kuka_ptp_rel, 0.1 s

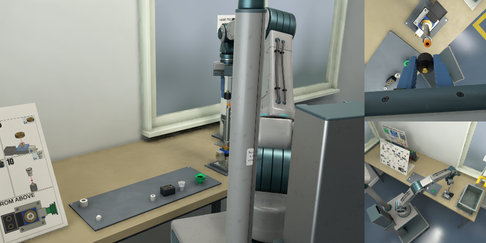R joints 31 30 27 75 -14 79 -161, 604 -134 296, -1 0 -100, -40 -92 0, 24. Torso joints 499. Base. Camera -665 463 610, 91 -30 -29, -31 -95 1

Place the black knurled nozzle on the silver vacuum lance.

PTP_REL {A1 0.03, A2 0.49, A3 0.16, A4 -0.52, A5 -0.28, A6 0.13, A7 -1.04}
GRIP(0.5)
